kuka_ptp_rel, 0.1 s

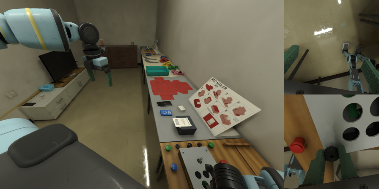R joints 91 40 -109 128 -103 82 59, 258 -179 82, -22 -13 -97, 51 -86 0, 24. L joints -6 125 25 99 122 -85 22, 419 425 414, 0 0 -100, 0 -100 0, 110. Torso joints 489. Base. Camera 129 40 648, 72 37 -59, 45 -89 0

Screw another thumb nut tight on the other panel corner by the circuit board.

R: PTP_REL {A1 -0.11, A2 0.07, A3 -0.08, A4 0.02, A5 -0.17, A6 -0.06, A7 0.00}
R: GRIP(17.9)
